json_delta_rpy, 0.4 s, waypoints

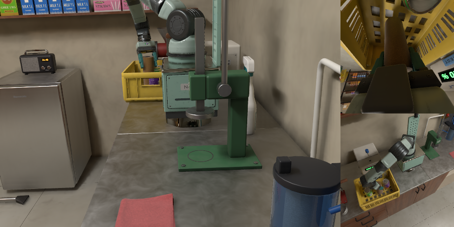R 180 -411 1038, -13 39 -91, -95 -32 0, 63. Camera 66 1238 1338, 1 -94 -33, -100 1 -4

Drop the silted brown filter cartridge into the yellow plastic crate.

{"arm": {"position": {"x": 0.8, "y": -1.8, "z": -30.1}, "rotation": {"roll": 0.6, "pitch": 0.0, "yaw": -0.5}, "grip": 1.00}}
